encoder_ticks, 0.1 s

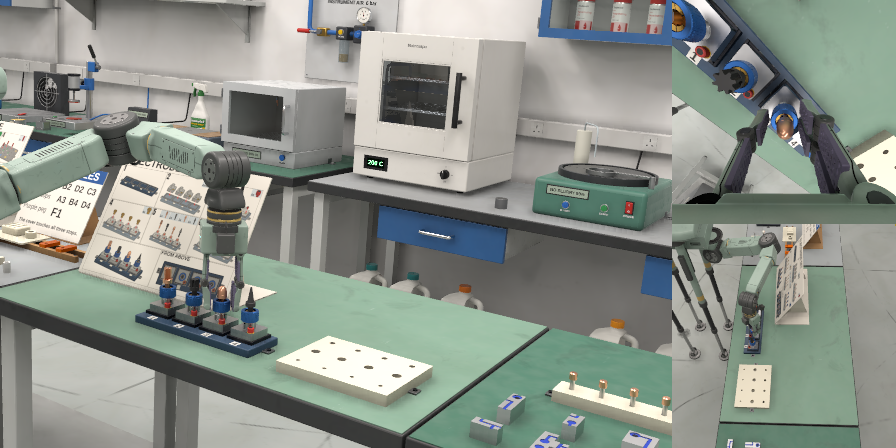R joints 10 110 90 99 70 87 -154, 468 -448 76, 0 0 -100, 71 -70 0, 38. Torso joints 604. Base. Camera -747 -1431 584, 83 51 -22, 53 -84 7
2167,3305,3073,3171,2842,3035,295,38,604,0,0,2048

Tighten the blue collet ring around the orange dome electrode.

2167,3306,3073,3171,2841,3034,291,21,604,0,0,2048
